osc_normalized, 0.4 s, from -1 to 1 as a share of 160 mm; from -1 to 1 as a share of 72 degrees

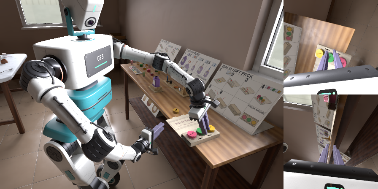R 406 159 0, 28 96 0, 0 0 -100, 19. L 638 113 77, 32 19 -93, -32 -90 -30, 20. Base. Camera 572 -641 628, -30 83 -46, 94 34 1

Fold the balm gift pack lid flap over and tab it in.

[0.008, 0.095, 0.016, 0.007, 0.007, 0.000, 0.70, 0.193, 0.053, -0.095, 0.133, 0.109, -0.259, 1.00, 0.000, 0.000, 0.000]
